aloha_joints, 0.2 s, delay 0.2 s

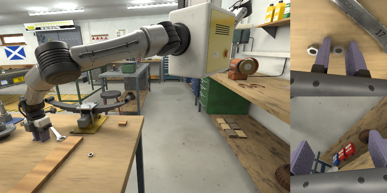R joints 20 125 -22 138 114 -68 31, 275 -415 336, 0 0 -100, 0 -100 0, 94. L joints 58 75 -89 69 94 -59 -69, 419 657 13, 0 0 -100, -88 -47 0, 28. Torso joints 440. Base. Camera -347 710 383, 70 -65 -30, -69 -72 -4
[1.014, 1.317, -1.561, 1.203, 1.637, -1.027, -1.210, 0.30, 0.347, 2.182, -0.375, 2.417, 1.998, -1.179, 0.539, 1.00, 0.440, 0.000, 0.000, 0.000]

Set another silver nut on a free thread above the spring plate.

[1.013, 1.318, -1.561, 1.205, 1.637, -1.026, -1.209, 0.00, 0.346, 2.182, -0.375, 2.417, 1.998, -1.179, 0.539, 1.00, 0.440, 0.000, 0.000, 0.000]
